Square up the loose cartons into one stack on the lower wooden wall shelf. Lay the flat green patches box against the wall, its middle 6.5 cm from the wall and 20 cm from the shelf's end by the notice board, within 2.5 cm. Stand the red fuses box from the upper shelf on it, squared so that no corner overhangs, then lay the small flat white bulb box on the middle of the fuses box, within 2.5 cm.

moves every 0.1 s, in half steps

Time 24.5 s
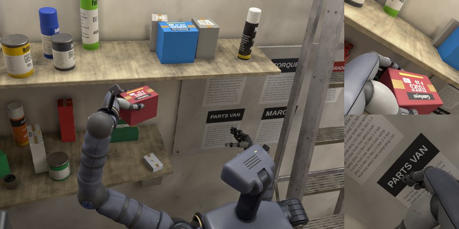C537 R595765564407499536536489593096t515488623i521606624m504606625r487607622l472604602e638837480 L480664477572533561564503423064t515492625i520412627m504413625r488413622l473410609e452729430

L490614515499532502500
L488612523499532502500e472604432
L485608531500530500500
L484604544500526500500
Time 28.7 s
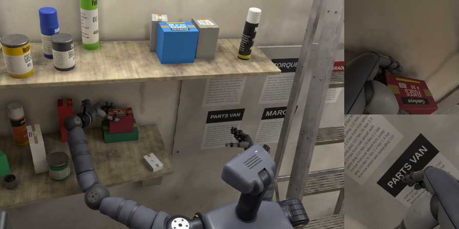C537 R595765564407499536536489593096t515488623i521606624m504606625r487607622l472604602e638837480 L454733554588534533534504406087t515503625i521404626m504397623r488404622l472404607e452758454

L473462487500470500500m501496499e484494459
L476466485500466500500t500505500i500494500m501492499r500493500l500494497e482496450
L486470474501466503500t501513497i500486496m501486497r500485498l500489494
L499476461498468506500t501513495i500487495m500493499r500486497
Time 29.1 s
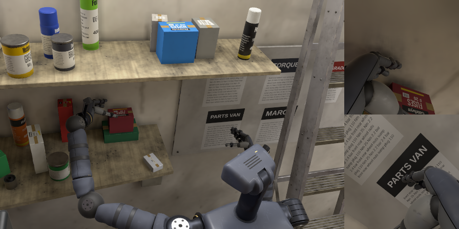C537 R595765564407499536536489593096t515488623i521606624m504606625r487607622l472604602e638837480 L449726550577535553556504417096t515512623i521395624m505385621r488393621l472396603e448757444

L524486440497478512500t500509496i500491496m499500500
L551498421495490516500l500496497
L562508414495498518500m500503501
L564514418494502520500l499497498
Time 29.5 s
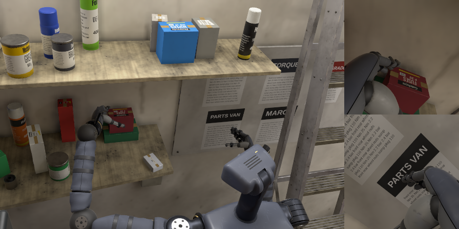C537 R595765564407499536536489593096t515488623i521606624m504606625r487607622l472604602e638837480 L459726534568545558561509422096t515518620i521392623m504388622r488388619l473393600e445757426

L567522424493502519500l499498499
L568532430493502519500
L572540435493502519500l500499499
L574546440493502519500
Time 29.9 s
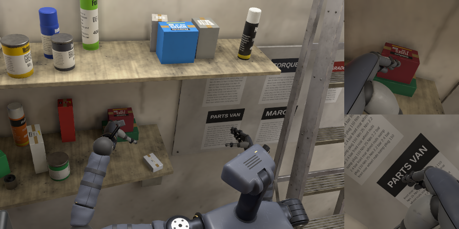C537 R595765564407499536536489593096t515488623i521606624m504606625r487607622l472604602e638837480 L473734520561557555560513421096t515518620i521391623m504389622r488388619l472392600e445757411

L574548443493502519500
L573548445494502517500
L567546448494502517500
L558542454495502516500l499498499
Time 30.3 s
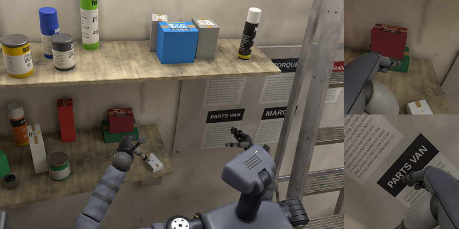C537 R596765564407499536536489593096t515488623i521606624m504606625r487607622l472604602e638837480 L488744508553567552557518420096t515518620i521391623m504389622r488388619l473393600e447757400

L546532465497502512500
L531522477497500508500
L516510489498500503500l500499499
hold
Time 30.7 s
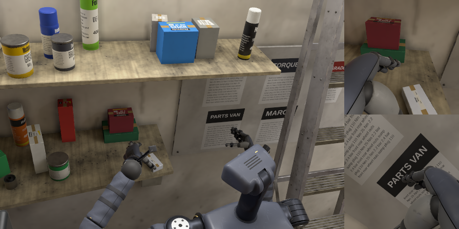C537 R596765564407499536536489593096t515488623i521606624m504606625r487607622l472604602e638837480 L494748504549570551556519420096t515518620i521391623m504389622r488388619l472392600e448757396

L500500500l500498499
Ll499498499
L502502501t500496502i500503501m500503502r500505502l499503502
L512516510t500495503m500504503
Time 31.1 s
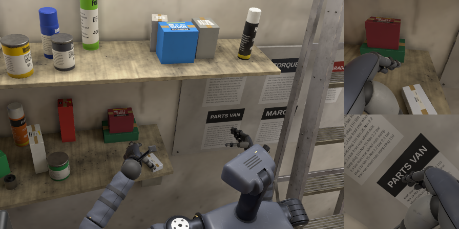C537 R595765564407499536536489593096t515488623i521606624m504606625r487607622l472604602e638837480 L494749504549570551556519420096t515516621i521395624m504390623r488391620l472393601e448757396

L525532523m500505503r500504502
L534548536t500498501i501500500m500501500r500502501
L540556542t500498501i501497499m500501500
L533552533m500501500
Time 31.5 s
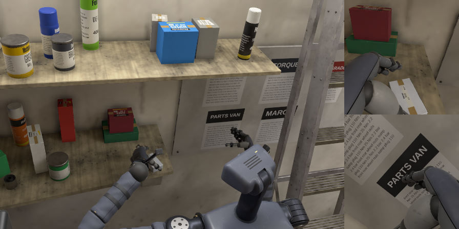C537 R595765564407499536536489593096t515488623i521606624m504606625r487607622l472604602e638837480 L501759511550570551556519419096t515513623i521398625m504393625r488393621l472395602e446758404

L522540521
L511520509i500497499
hold
hold
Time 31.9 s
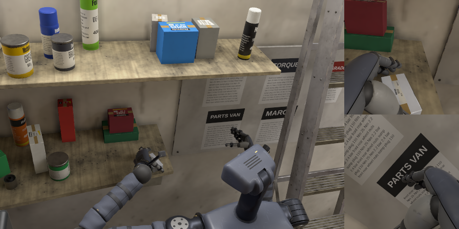C537 R595765564407499536536489593096t515488623i521606624m504606625r487607622l472604602e638837480 L503763513550570551556519419096t515512623i521395625m504394625r488393621l472395602e446759408

Lt500497501i500504501m500505500r500505500l500502501
Lt500489501i500512501m500512500r500512500l501508504
Li500511500m500512500r500512500
Lt500490500i500508499m500505500r500505500l500504502
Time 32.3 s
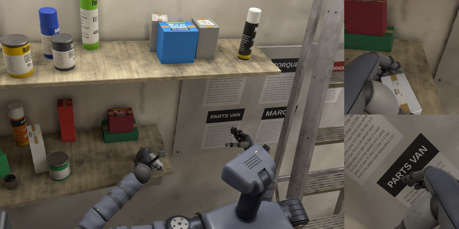C537 R595765564407499536536489593096t515488623i521606624m504606625r487607622l472604602e638837480 L503763513549570551556519419081t515503624i521408626m504405625r488405621l473402606e446759408

Lt500501500i500502499r500504500
Lt500497501i500499500m500502500r500505500l500506503
Lt500492501i500501500m500504500
Lt500486501i500503501m500504500r500502500
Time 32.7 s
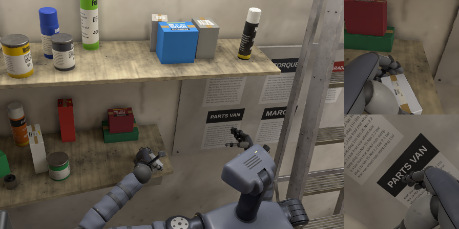C537 R595765564407499536536489593096t515488623i521606624m504606625r487607622l472604602e638837480 L503763513549570551556519419079t515502625i521409625m504405625r488408621l472408608e446759408

Lr500502500
Li500503500m500506500l500502501
hold
Lr500504501
Lt498489500
hold
Lr501503500
